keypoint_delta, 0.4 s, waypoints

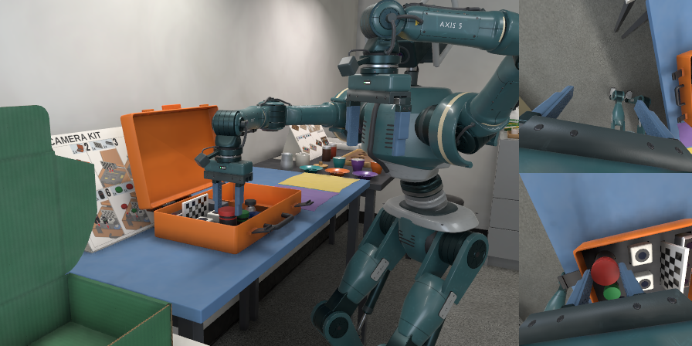R -73 321 1066, 0 100 1, -89 -1 46, 47. L 205 117 796, 0 100 0, -46 0 89, 110. Base. Camera 417, 0 21 98, 100 -1 0

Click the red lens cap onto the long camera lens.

R499506500493500505511501495 L500501500 B500500500
